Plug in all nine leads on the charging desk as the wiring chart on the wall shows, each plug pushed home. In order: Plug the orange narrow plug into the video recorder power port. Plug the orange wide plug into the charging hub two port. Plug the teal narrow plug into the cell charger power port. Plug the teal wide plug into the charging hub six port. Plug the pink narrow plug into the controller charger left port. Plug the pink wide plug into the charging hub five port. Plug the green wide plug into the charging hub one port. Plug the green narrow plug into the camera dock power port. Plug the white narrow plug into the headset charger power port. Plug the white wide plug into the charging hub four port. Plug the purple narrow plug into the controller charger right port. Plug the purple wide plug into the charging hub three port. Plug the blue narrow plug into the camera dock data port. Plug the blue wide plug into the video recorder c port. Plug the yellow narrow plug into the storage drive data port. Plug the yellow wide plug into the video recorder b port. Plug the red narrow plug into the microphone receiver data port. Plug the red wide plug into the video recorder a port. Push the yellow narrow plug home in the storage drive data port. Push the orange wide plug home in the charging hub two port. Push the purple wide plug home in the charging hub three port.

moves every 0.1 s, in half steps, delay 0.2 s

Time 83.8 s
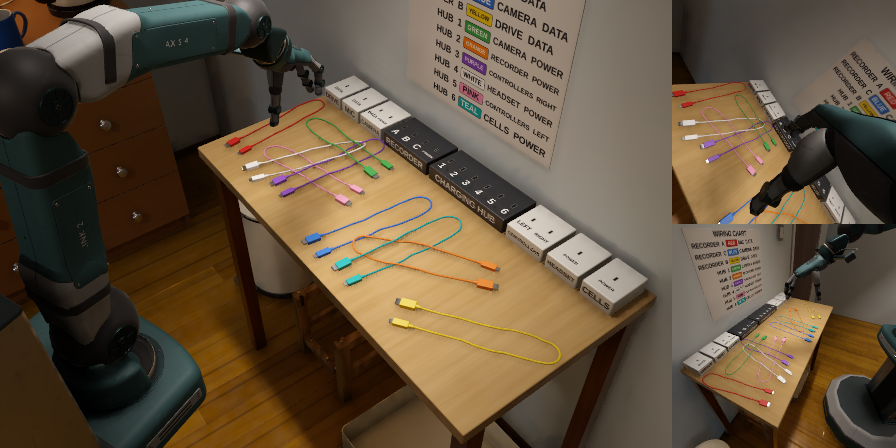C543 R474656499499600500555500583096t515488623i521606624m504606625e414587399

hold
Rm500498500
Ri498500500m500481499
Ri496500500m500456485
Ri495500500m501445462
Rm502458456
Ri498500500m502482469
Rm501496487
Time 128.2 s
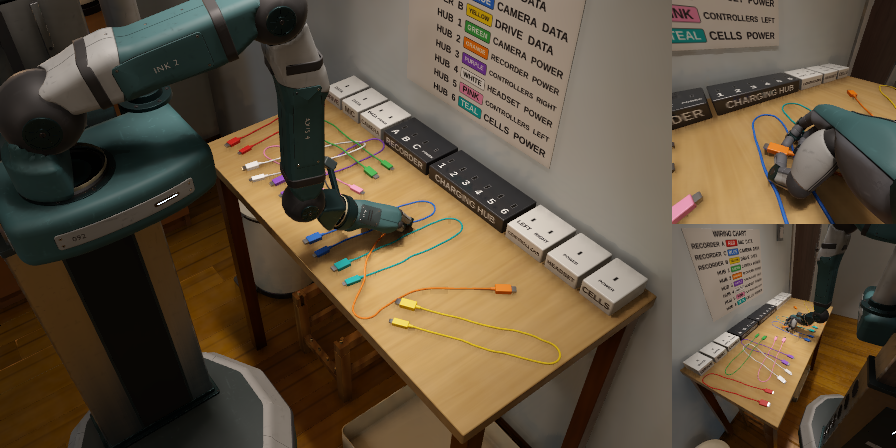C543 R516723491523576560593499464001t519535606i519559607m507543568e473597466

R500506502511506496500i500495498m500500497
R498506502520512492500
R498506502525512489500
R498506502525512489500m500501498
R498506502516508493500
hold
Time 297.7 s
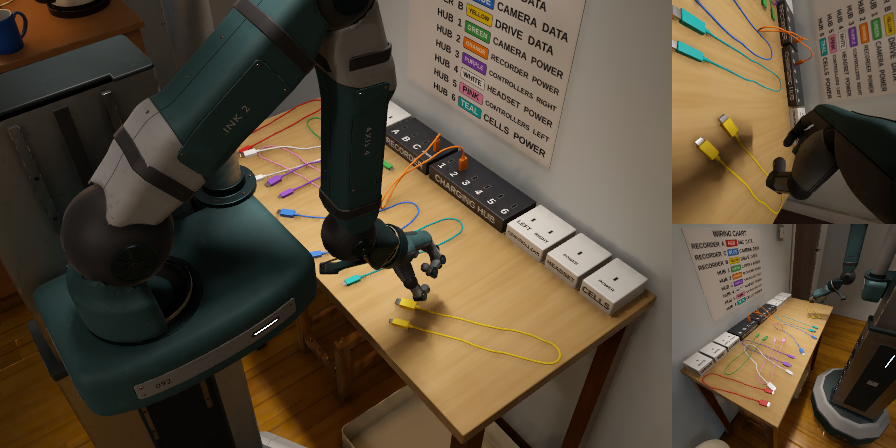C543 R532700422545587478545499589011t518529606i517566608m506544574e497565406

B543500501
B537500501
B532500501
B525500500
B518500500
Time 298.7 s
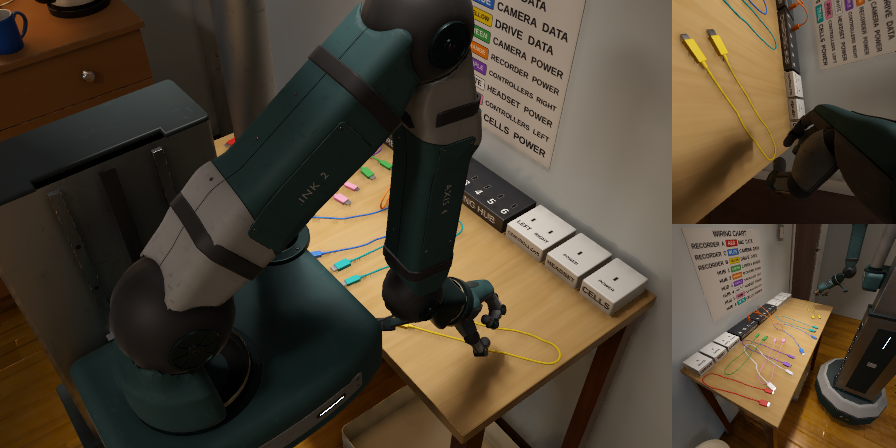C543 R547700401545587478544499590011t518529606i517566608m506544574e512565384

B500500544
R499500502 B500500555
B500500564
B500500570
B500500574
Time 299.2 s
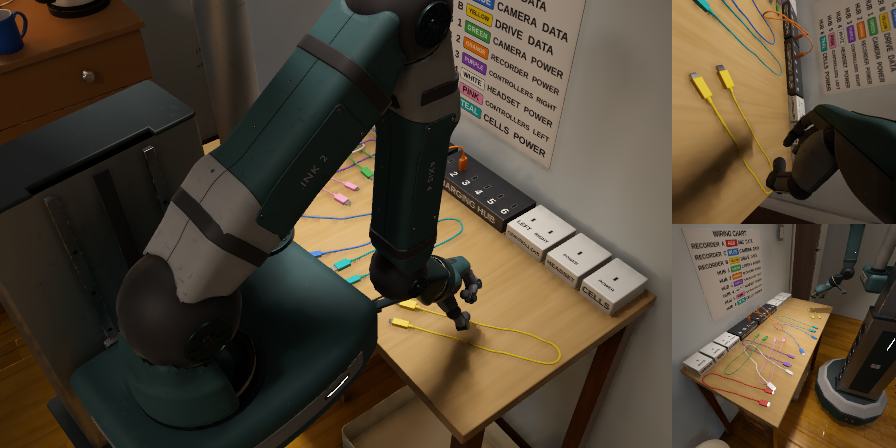C543 R539700418548587486528499596011t518529606i517566608m506544574e508565395

B500500576
B500500577
B500500575
B500500569
B500500562
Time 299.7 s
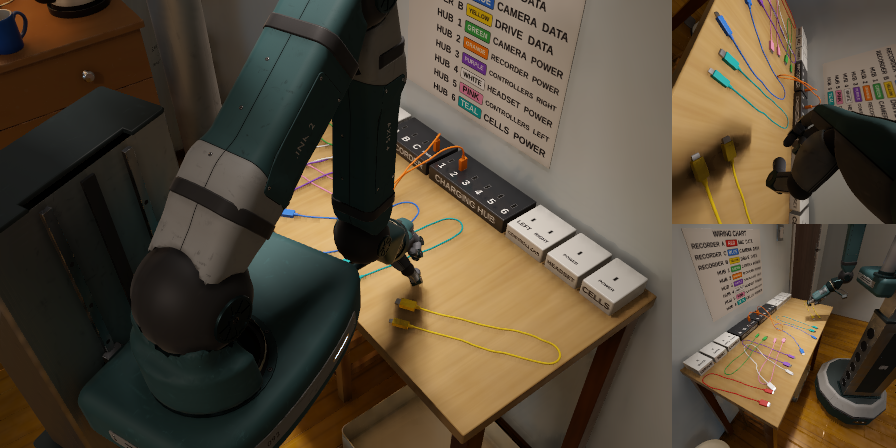C543 R520700442550587500501499600011t518529606i517566608m506544574e496565411

B500500552
B500500542
B500500530
R500500497 B500500517
hold
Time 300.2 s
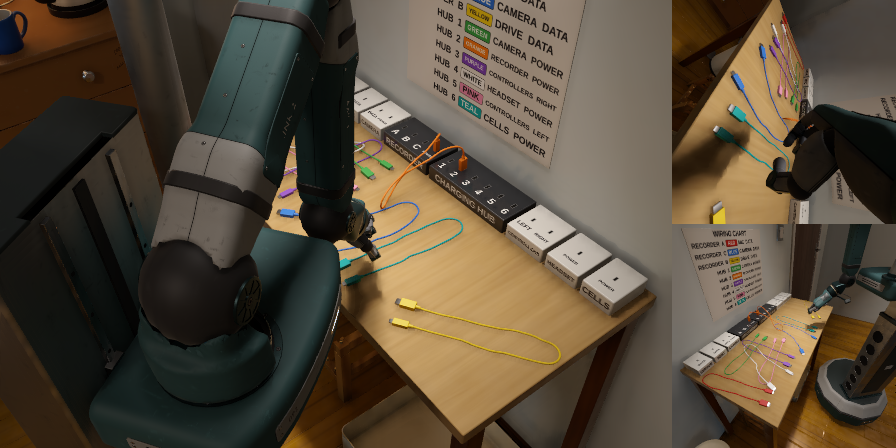C543 R504700454549587509483499598011t518529606i517566608m506544574e486565419

R502500499
hold
hold
hold
R496528483500500500500
R492554468
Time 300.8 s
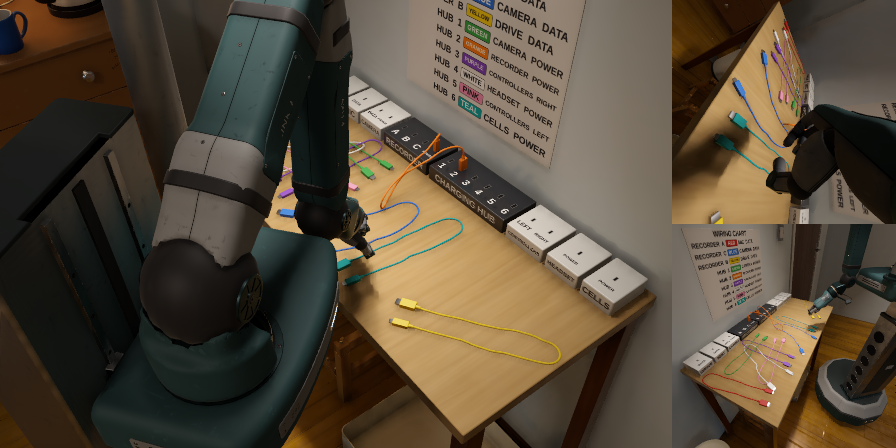C543 R504700454549587510482499598011t518529606i517566608m506544574e486565420

R493558472
R498544488500500500500
R501524494
hold
hold
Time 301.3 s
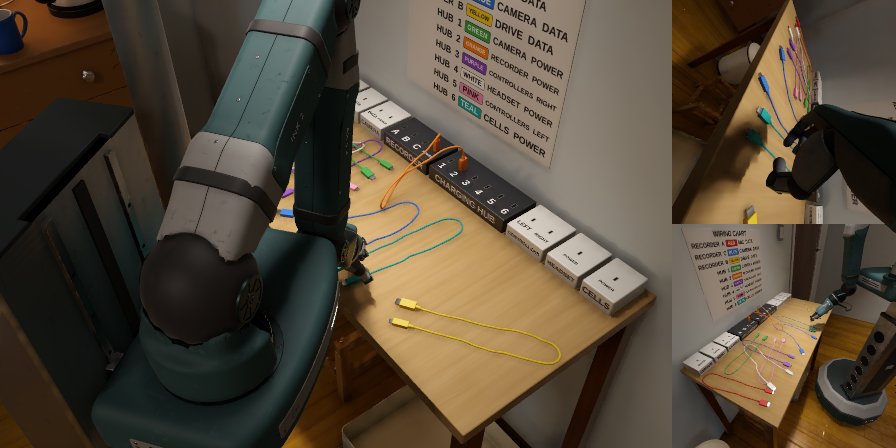C543 R503712449549587509482500598011t517529606i517566608m506544574e490577427

hold
R492514506499508511500t500499500
R486528511497516521500
R486534514498516523500
R488532510497514518500
R492526506499510511500
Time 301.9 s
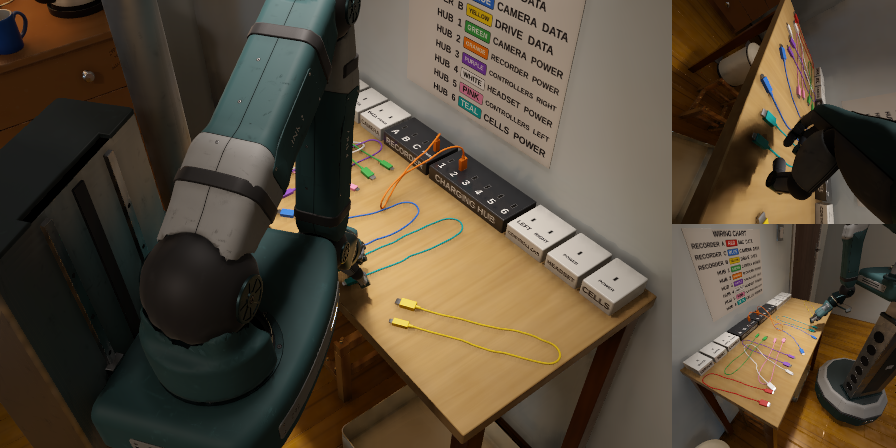C543 R501716450541591504489500599012t518528606i517566608m506544574e489579428

R495522504
R497516500
R499510498500500500500
R500504500
R500504500i500501501
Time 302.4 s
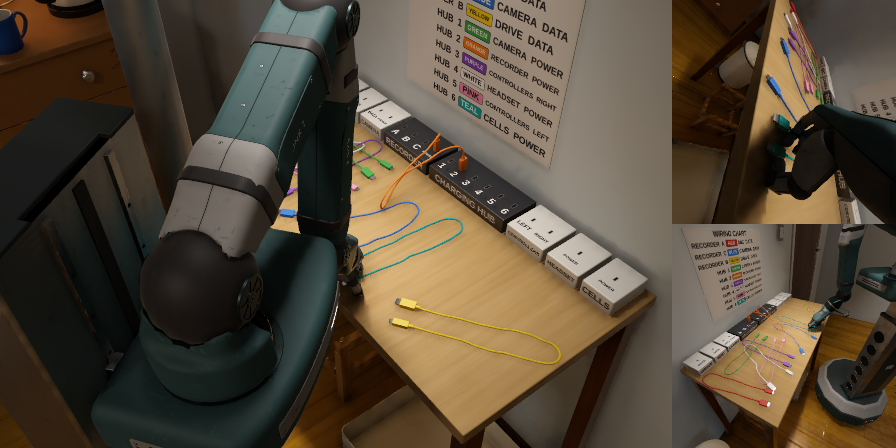C543 R499722451535594502495500600012t518528606i517566607m506544574e489584430

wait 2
Rt500505500i500496501
hold
Ri500496501
Ri500496500
Rt500501500i500496501
Rt500498500i500496501
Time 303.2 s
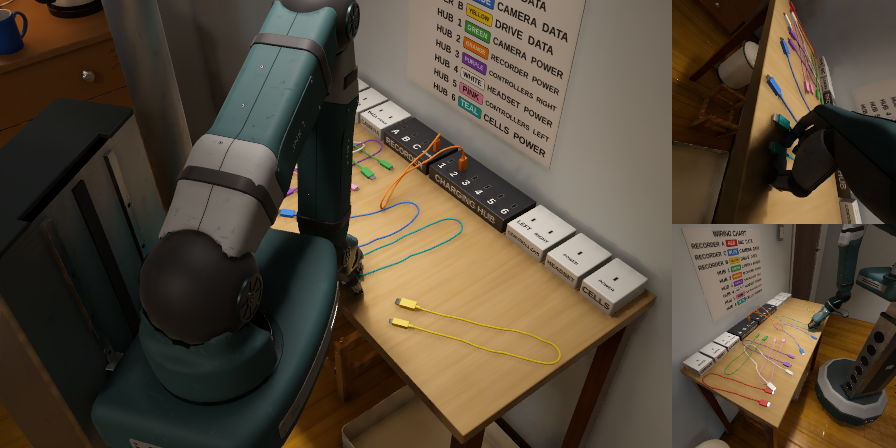C543 R499722452535594502495499600006t517532606i518563607m506544574e489584431

Ri500500501
Rt500501499i500499499m500500499
Rt501505498i501496498m500500497
Rt501506498i501495498
Rm500500497
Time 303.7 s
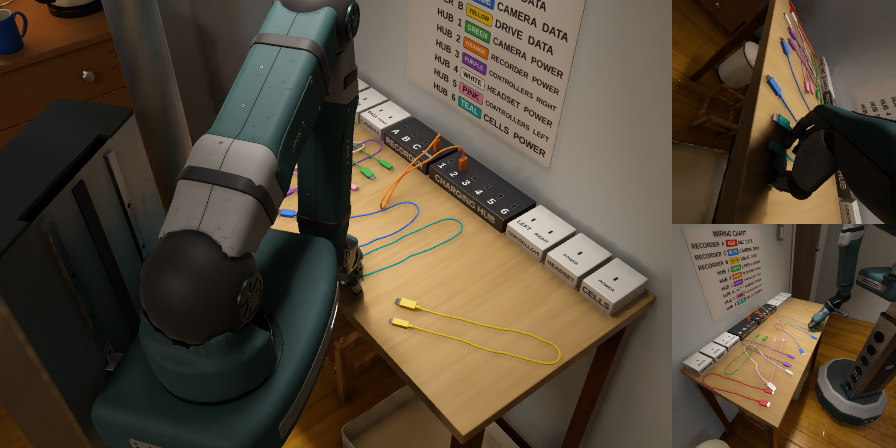C543 R499722452535594502495500600005t517532606i518560607m506544574e489584431

Rm500500497
Rm500500497
Ri501495499m500500497
Rm500500497
Rt500504499m500500497
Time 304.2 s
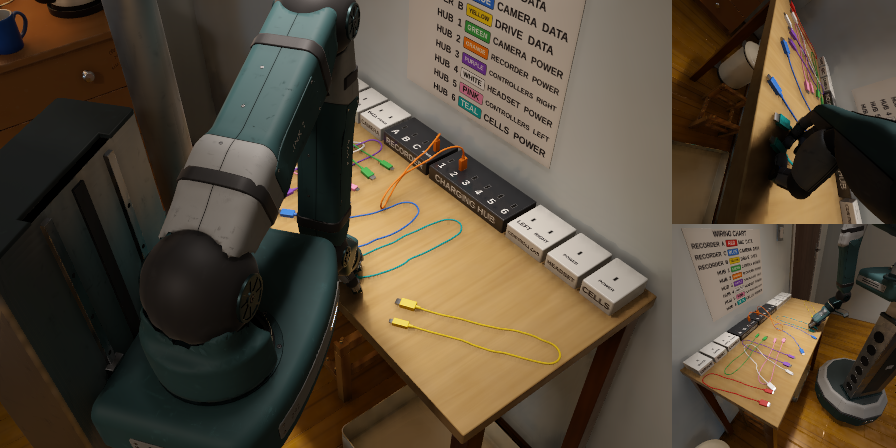C543 R499722452535594502495500600002t518535605i518559606m506544569e489584431

R500504497499506506500
R500504497500518516500m500500497
R502504496499526521500
R502504496501530523500
R503504497502530524500m500501499
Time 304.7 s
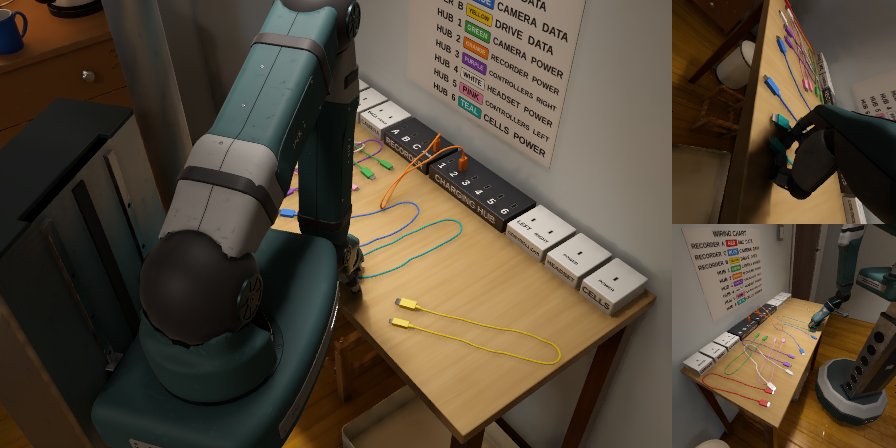C543 R499722452528596500504499600002t518535606i519559607m506544564e490583430

R503504497503532523500
R503504497505532522500
R503504497506532521500
R502504496506532521500
R502504496509532521500
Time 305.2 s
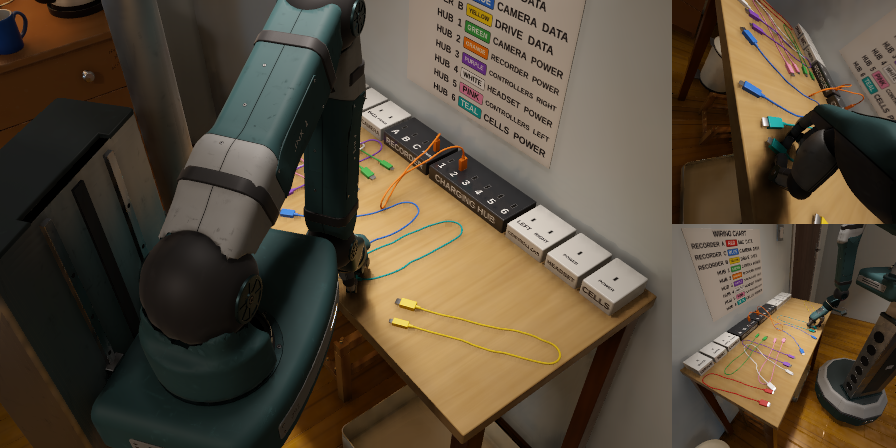C543 R498723451507600498532499595002t518534606i519559607m506545563e491582429

R502504496511532520500
R502504496511532520500
R502504496511532520500
R500504497514532520500
R500504497515530519500
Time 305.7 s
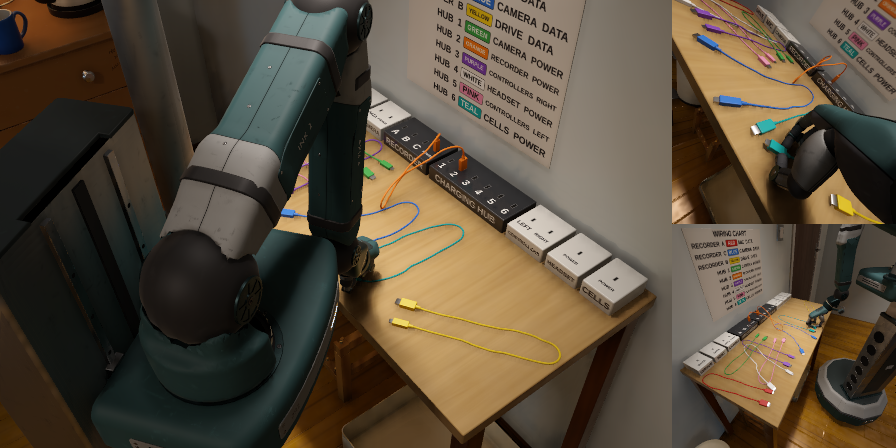C543 R498723451489599508558500582002t518535605i519559607m506545563e493584429

R500504497517530517500
R499504496518528516500
R499504496521528516500
R500504497522528518500
R499504498524528517500
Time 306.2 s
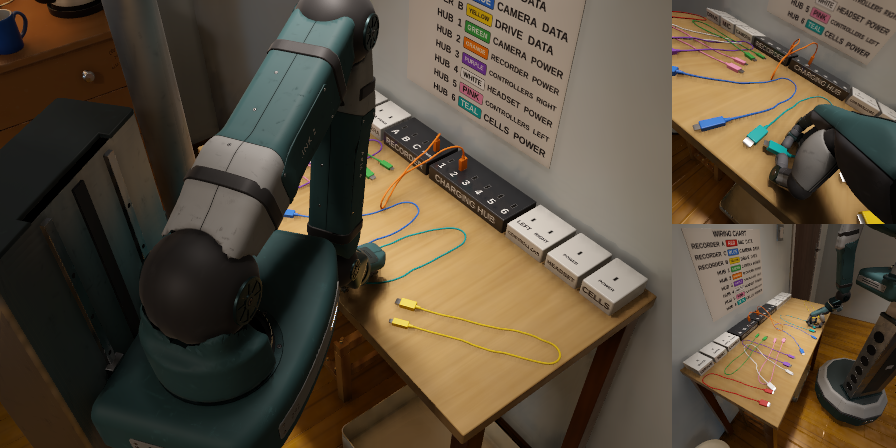C543 R497723452478594527577499563002t517535605i519559607m506545563e495589430

R499504498525526515500i501494497
R500506497527524514500
R500506497529522513500
R499506498530520514500
R499506498531520513500
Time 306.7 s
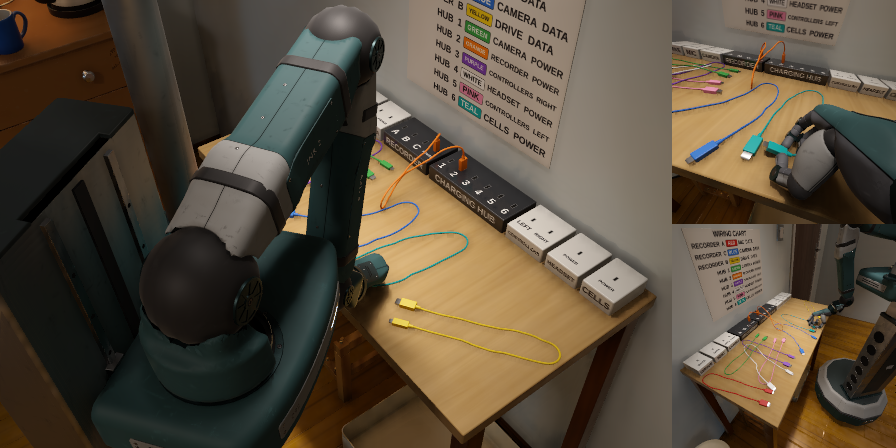C543 R497723452475581553590500543001t518535605i519558607m506545563e497599432

R499506498533518512500
R500504497528512508500t501504499i500495499
R500504497514506504500
hold
hold
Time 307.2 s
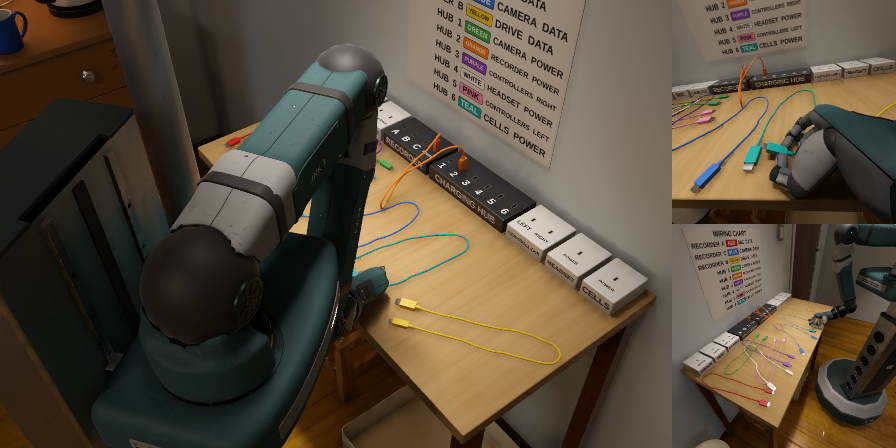C543 R497722453477562575595499530002t517535606i519558607m506545563e497610434

hold
R499506498501502502500
hold
Rt501506498i501494498
hold
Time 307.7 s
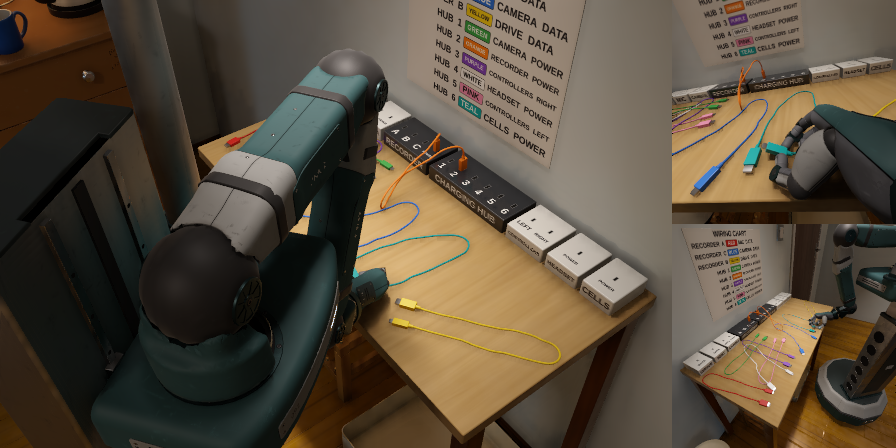C543 R497722453477562575595499530002t518535606i518558608m506544562e498611433

hold
hold
R497504500489496499500i501494497
R499504498475490495500t501504498i501496498m500500502
R497504500470484491500t500501499i500500499m500500504
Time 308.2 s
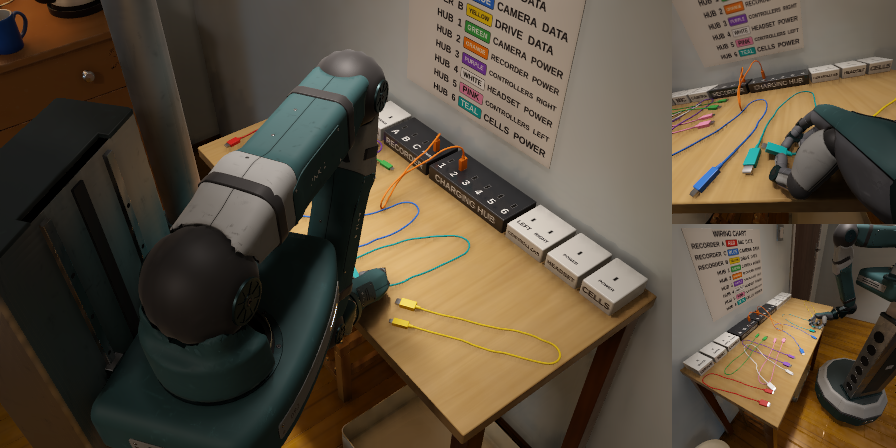C543 R497722453477563574595499530001t518535606i518558608m506544562e498609433

R497502500470482488500t499498500i499504500m500497508
R497502500471480487500t499497501i499504501m500498508
R498502501475482489500i499504501m500500507
R498502504484488493500t498497501i499504502
R495504507493494498500m500501502
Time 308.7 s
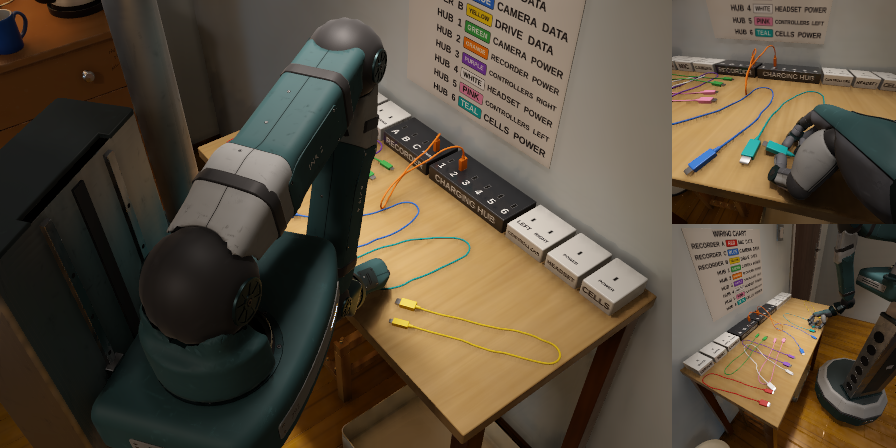C543 R497723452475582552590499544003t519533606i518560607m506542571e497596431

R497504505i499503502m500501502
hold
Rt499498502m500500501
hold
Rt500501500i500498500m500500499
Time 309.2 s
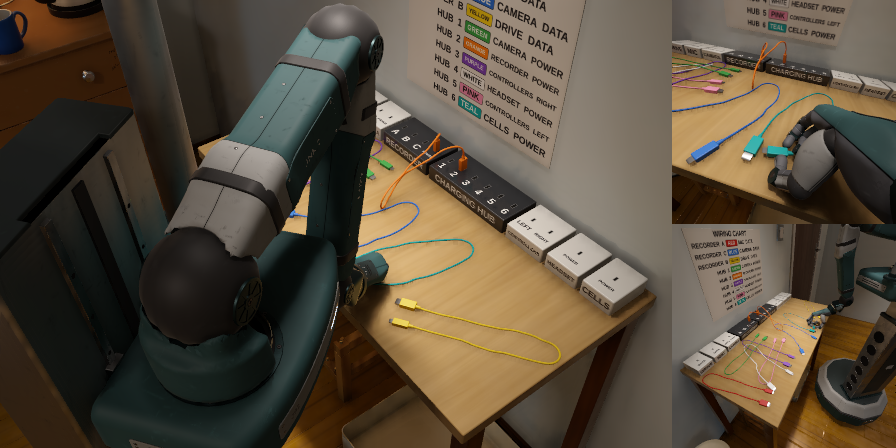C543 R497723453475585547588500548006t517532605i518562607m506544574e496594431

Rt501504499i501496498m500500497
Rt501505499i501495498
Ri501495499m500500497
Rm500500497
Rm500500497
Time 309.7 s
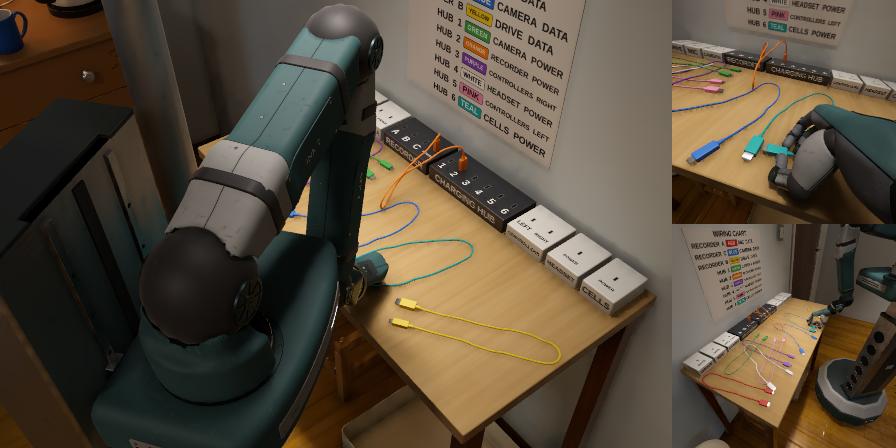C543 R497723453475585547588500548002t518535605i519560606m506543572e496595431

Rt499504499i500496499m500500497
R500504500509508505500m500500497
R500504500522516511500
R499506498529520513500t500505498i501495498m500500497
R499506498529518513500
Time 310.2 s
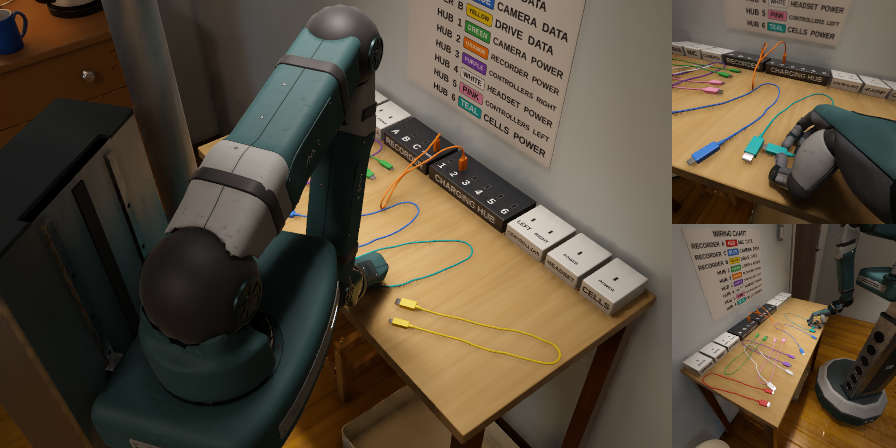C543 R497723453474582552590500544002t518535606i518560607m506543567e496598432

R499506498530516512500
R500506500529514510500m500501498
R500504500519508508500
R500504500508504504500
hold
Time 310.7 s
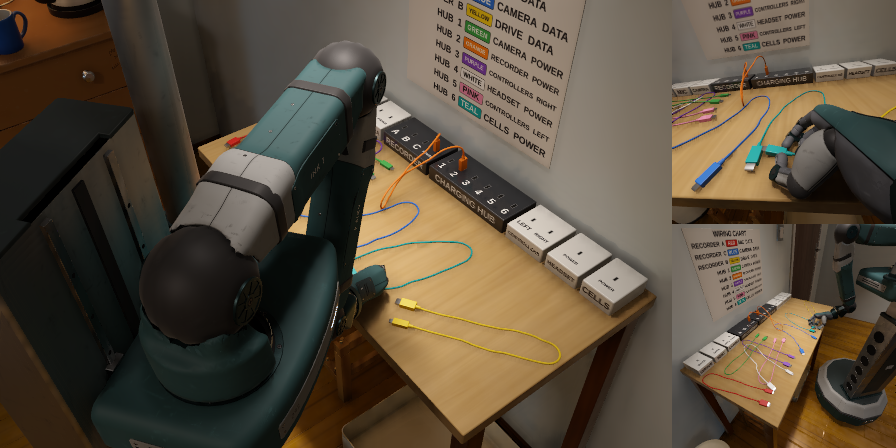C543 R497722454476563574595499531002t518535606i518559607m506544564e497610434

hold
Rt501507497i501493497
Rt501512494i502489494m500500501
R499498498t502516491i503485491
R499492498498500501500m500501500
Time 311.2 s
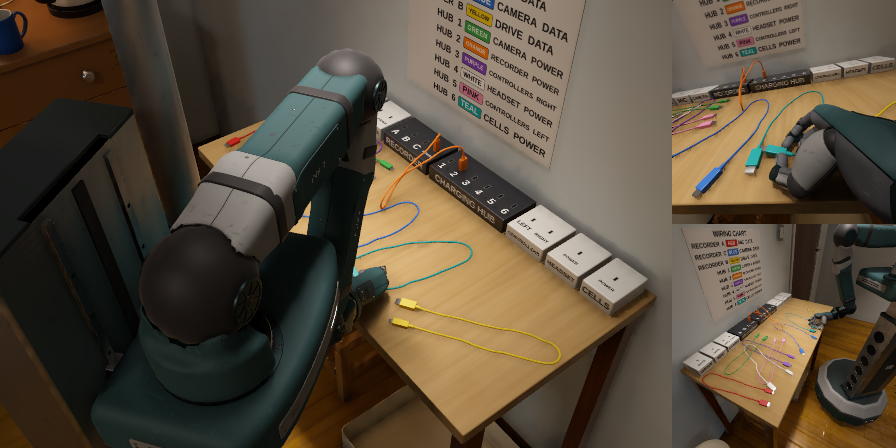C543 R497722454477562575595499530002t518535606i518559607m506544563e497610434

R498482501492492491500
R499478506485486479500t501513493i502488493m500501499
R504476515483482476500t500508496i501492496m500500498
R509478524480480475500t500507497i501493497m500500499
R508478522480480475500
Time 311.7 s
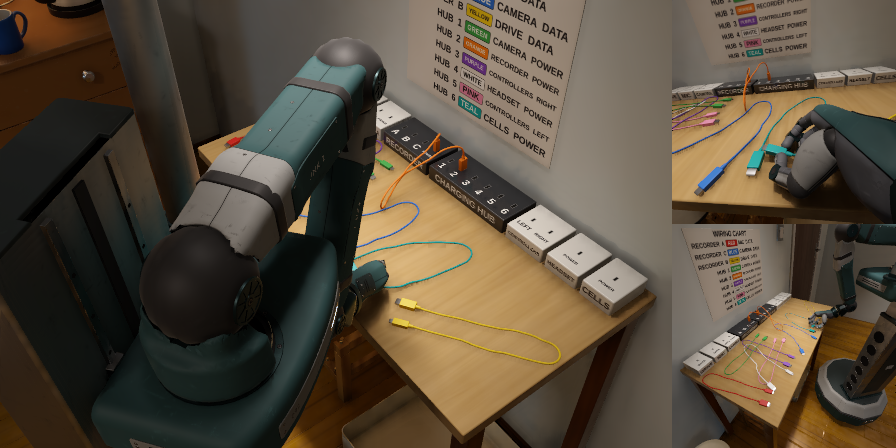C543 R497719454478569569593493537002t518535606i518559607m506545563e497602433

R504478515483480476500
R502478509483480476500
R503478503480478475500
R503480503480478475500
R504480502481478477500
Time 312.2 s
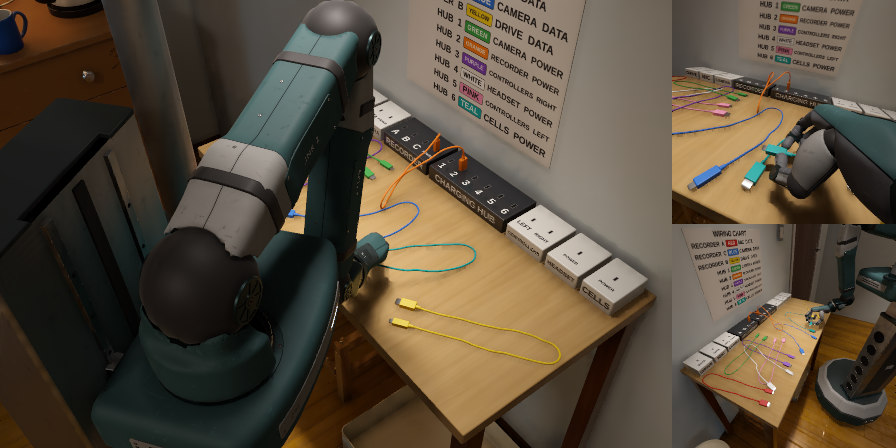C543 R499714458484584552581481556002t518535606i518559608m506545562e495589430

R504482502481478477500
R506484501481478477500
R505484496481478477500
R504484492481478477500
R504486489481478477500
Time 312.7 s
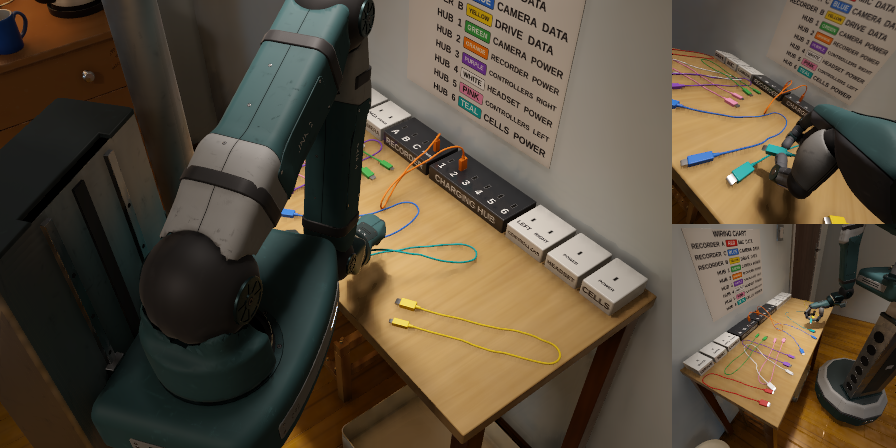C543 R501709458496594534562476575002t518535606i518559608m506545562e493579426

R505486491482478478500
R509486498484476477500
R511488504484476477500
R514490507482476478500
R516488507482476478500
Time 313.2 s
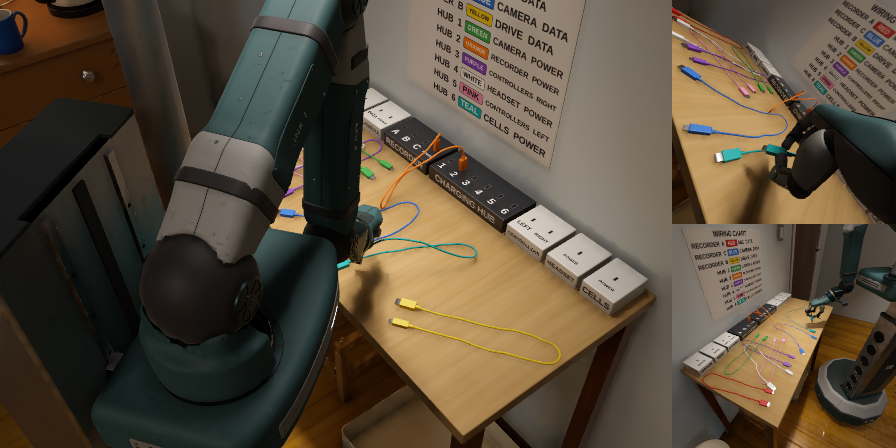C543 R503706456512598519539478589002t518535606i518559608m506545562e491572423

R518488509482476478500
R518488509482476478500
R516490510481474480500
R516490510482474478500
R515490509484474480500
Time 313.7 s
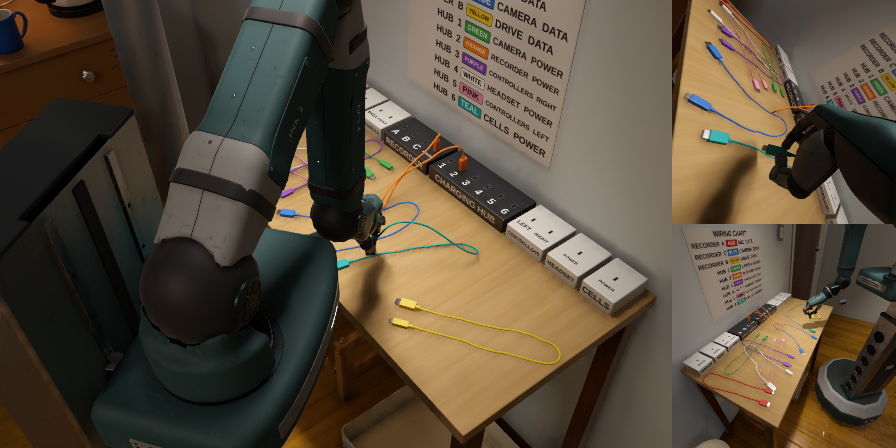C543 R508703457529595507514488598002t518535606i518559608m506545562e490566419

R515490509485476481500
R509494505491486489500
R503498500
hold
R500500500500500500500
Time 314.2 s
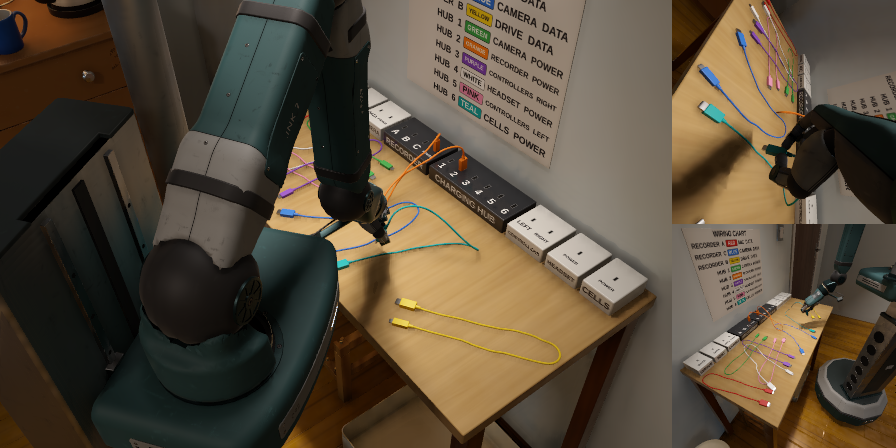C543 R512701459542591502495500600002t518535606i518559608m506545562e489564418

hold
B500500494
B500500482
B500500467
R503500497 B500500455
B500500445
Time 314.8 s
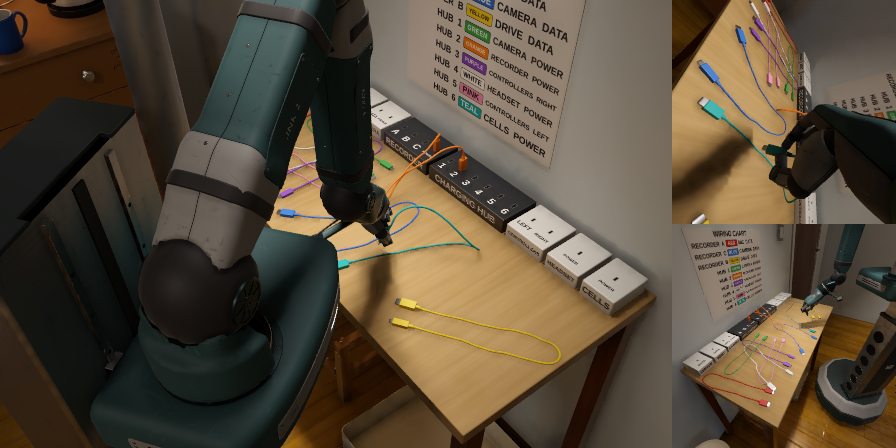C543 R515700457542591501498500600002t518535606i518559608m506545562e492564415

B500500436
B500500428
R501498498 B500500424
B500500423
B500500424
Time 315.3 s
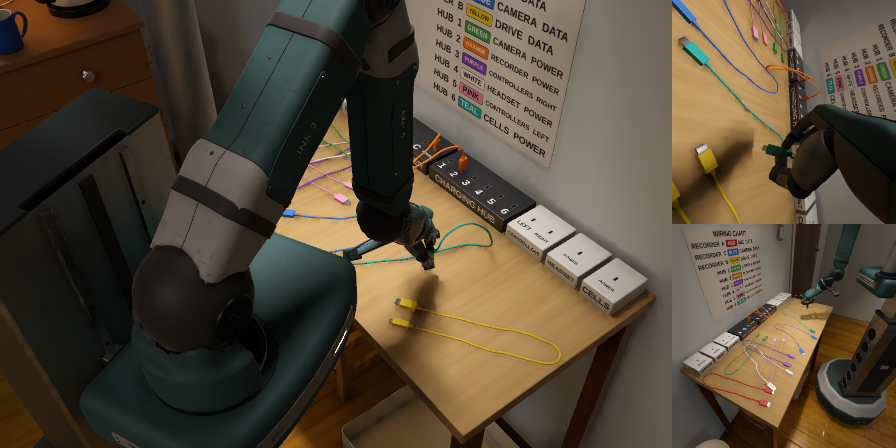C543 R535701438541591491521500598002t518535606i518559608m506545562e503564402

R498500499500500500500 B500500428
B500500433
R500500500 B500500441
B500500450
B500500462
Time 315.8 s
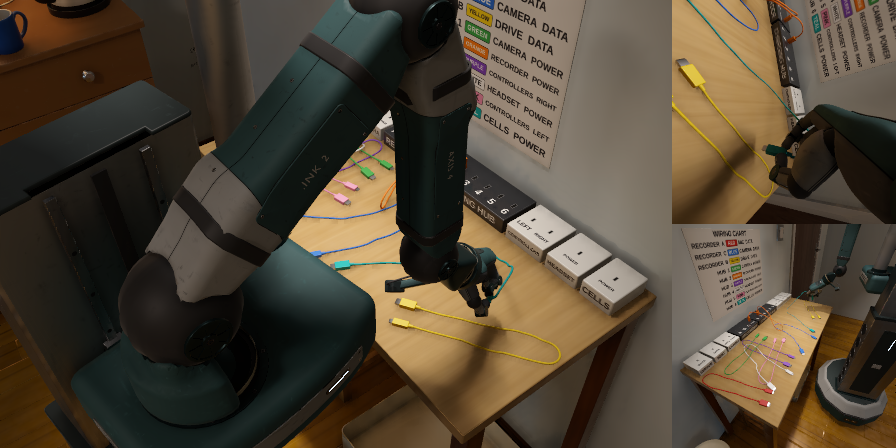C543 R552700412537591481546500589002t518535606i518559608m506545562e512564386

B500500475
R499500502 B500500489
B495500497
B486500501
R498498501 B473500501
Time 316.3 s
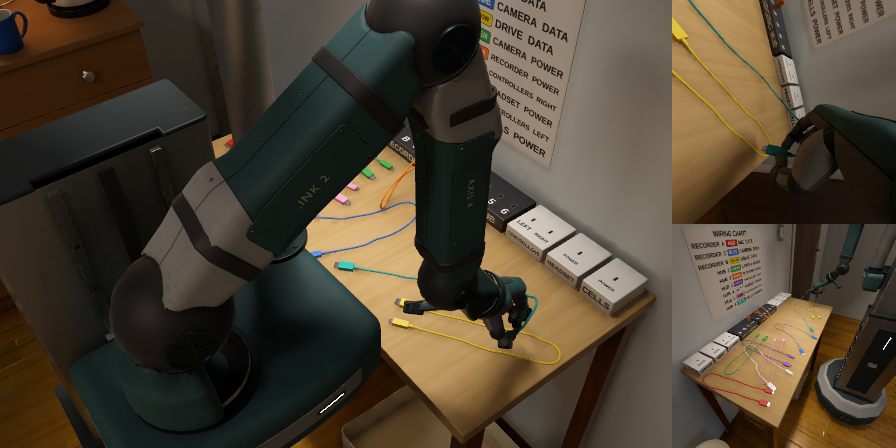C543 R557701401535591477555500583002t518535606i518559608m506545562e513564381

B462500500
B452500500
B444500500
B438500500
B435500499
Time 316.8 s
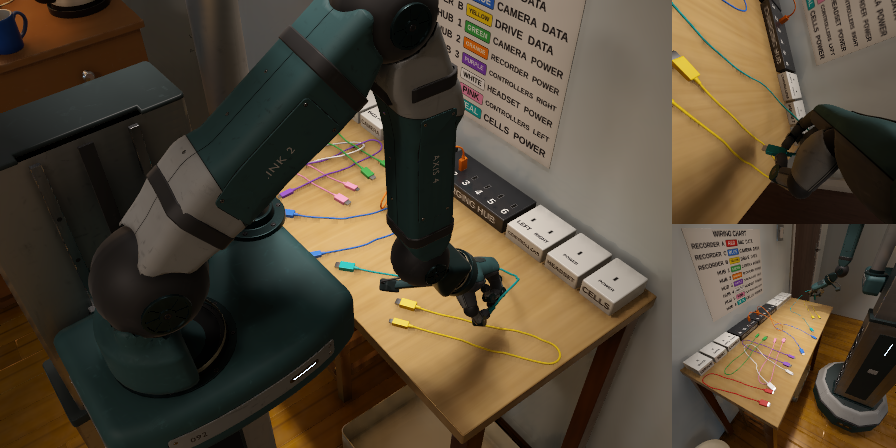C543 R546700416535591477555500583002t518535606i518559608m506545562e501564399

B434500500
B436500500
B439500500
B445500499
B453500499
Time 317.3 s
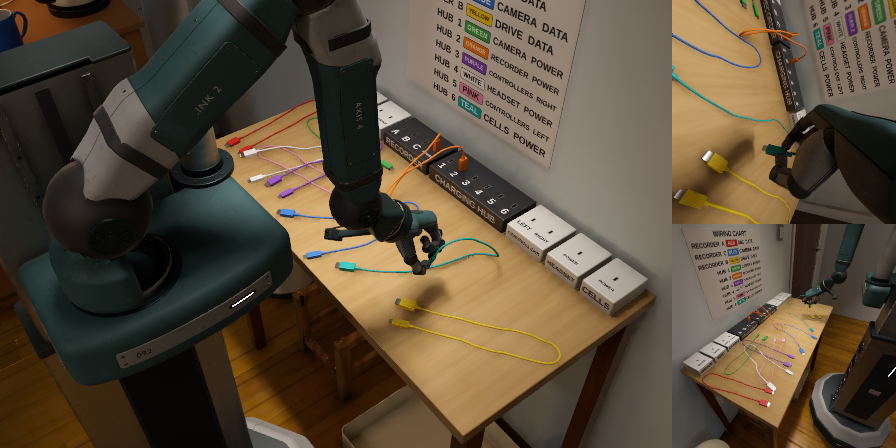C543 R526700444535591477555500583002t518535606i518559608m506545562e481564426

B463500500
B475500500
B487500500
hold
hold
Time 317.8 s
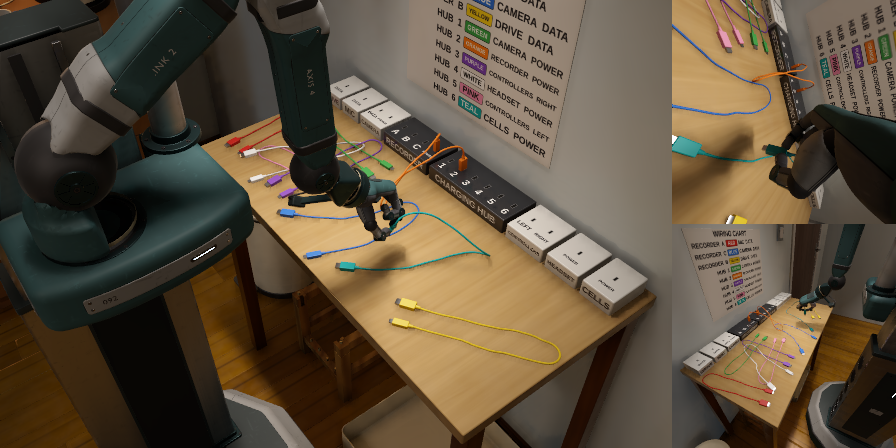C543 R514700460535591477555500583002t518535606i518559608m506545562e470564440

hold
hold
R534496471500510500500
R570492443500520500500
R585492433500522500500
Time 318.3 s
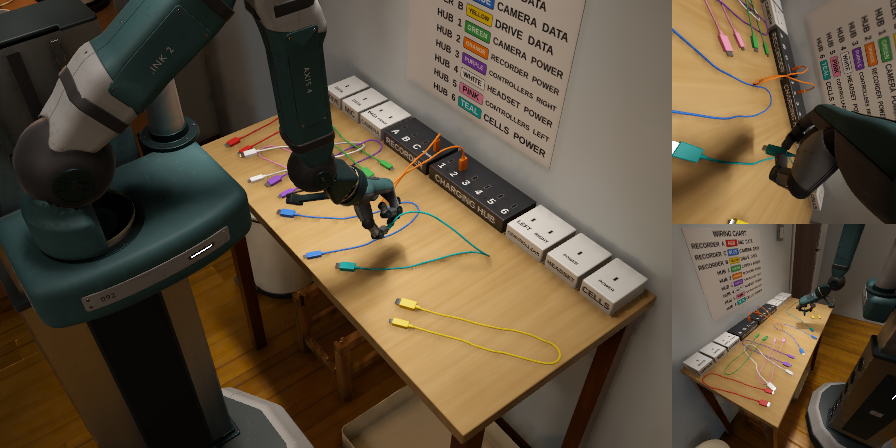C543 R514700460535591477556500583002t518535606i518559608m506545562e471564439

R586492431500522500500t502509495i502491495
R586490431498520500500t502511494i502490494
R586490429498518500500t502512493i502488493
R586490429500518500500t501514492i502487492
R586490429500518498500t501516491i503486491
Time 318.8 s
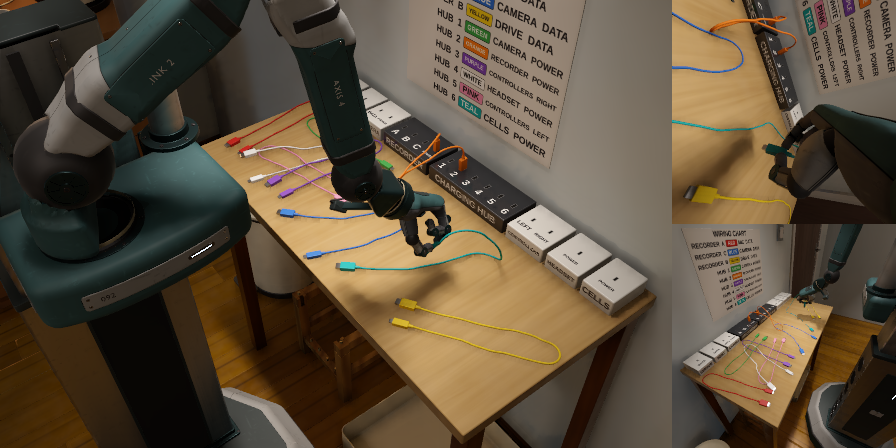C543 R537698442529591470571500571002t519535606i518559607m506545562e477565427

R586490431500516498500i503485491
R588492438500514500500t501517490
R596492454500510500500
R601492474499506498500
R604492497
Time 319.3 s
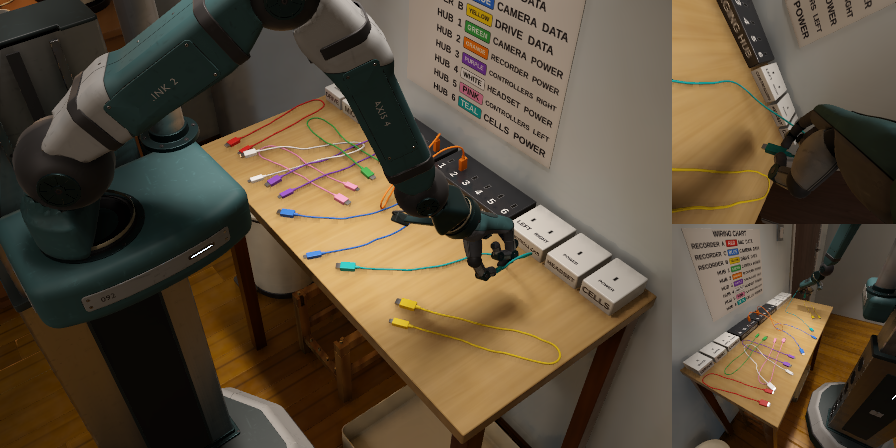C543 R560696426524591466581501559002t519535606i520559608m506545562e483571418

R604492514
R603492524500498500500
R604494528500496500500
R604498530
R599506531500496498500
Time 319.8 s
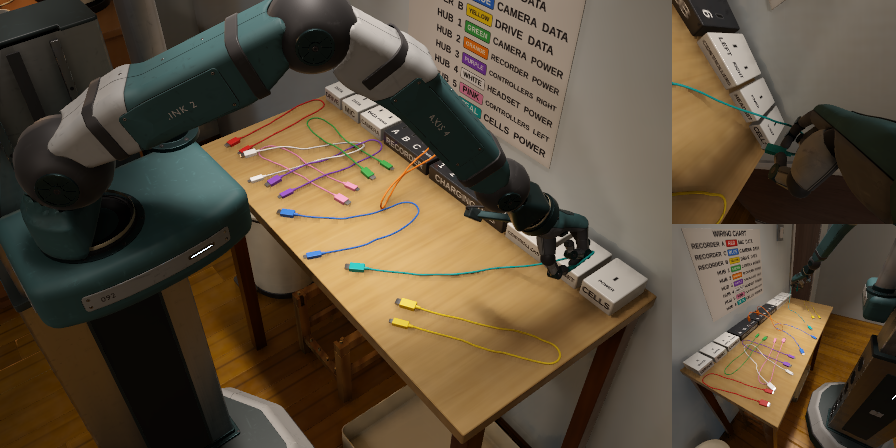C543 R588694427524591465581501558002t519536606i520559608m506545562e491587418

R581530529
R558554525
R532558519
R514546512
R504526507t501515491i502486492
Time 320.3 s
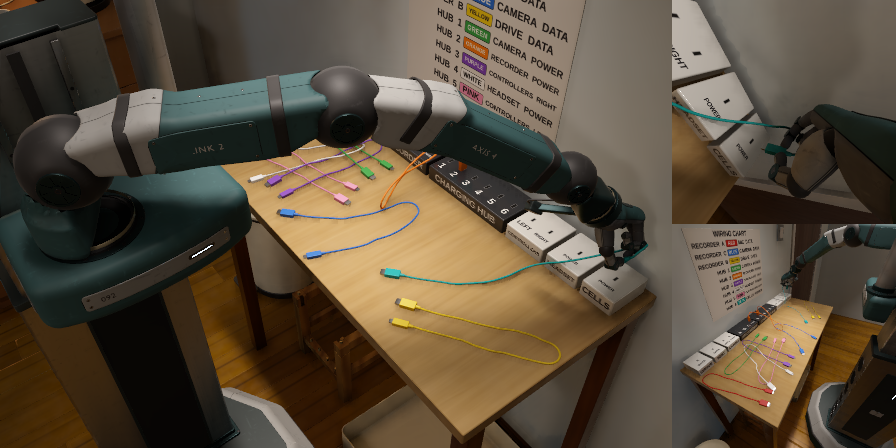C543 R609702433524591466580501560002t519536606i520559608m506545562e496618421

Rt500511494i501489494
Rt500508496i502493496
R500498500500500498500
hold
Ri501492496
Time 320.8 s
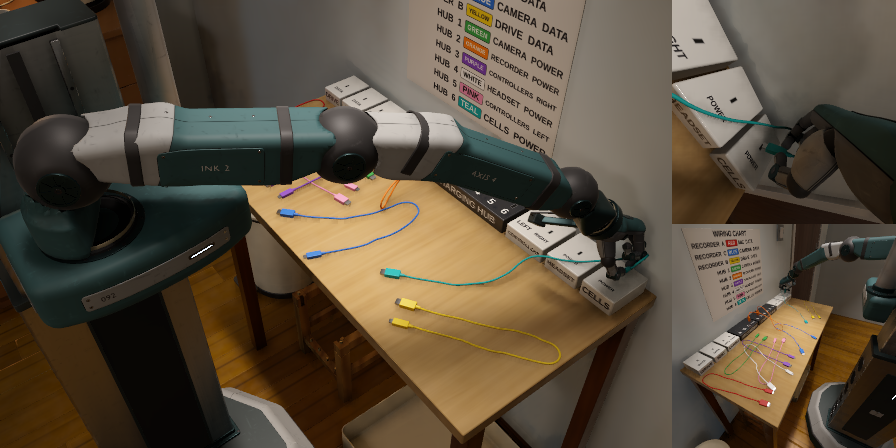C543 R610706434525591466580500560002t519535606i519559608m506545562e495623421

hold
R500502500500502498500
R501506494506506493500
R504510491511510490500t500507497i501493497
R503510495508508494500
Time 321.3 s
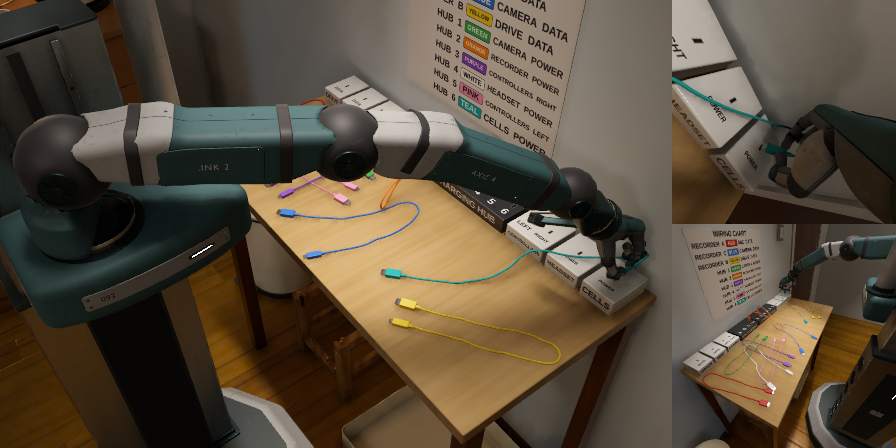C543 R610707434526591467580499559002t519535606i519559608m506545562e495622421

R500510500
R498508501
R496508501t500507496
R495506503t501508496i501492496
R495506505t501510495i501490495
